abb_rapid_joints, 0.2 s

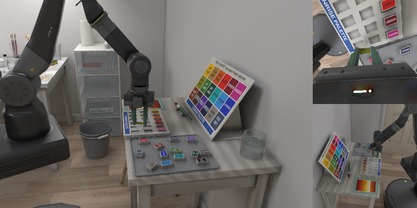R joints 19 36 104 0 40 -69, 424 -195 861, 0 0 -100, 77 -64 0, 30. Torso joints 431. Base. Camera 2 -936 1292, 51 77 -39, 83 -55 2
MoveAbsJ [19.0,35.5,103.9,-0.3,40.4,-68.7], vmax, fine, tool0;
g_MoveTo 30.3;
Set_torso [430.8];
Set_base [0.0,0.0,0.0];

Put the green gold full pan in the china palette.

MoveAbsJ [12.2,36.3,102.2,-0.3,41.4,-66.0], vmax, fine, tool0;
g_MoveTo 26.3;
Set_base [-0.2,0.1,0.0];
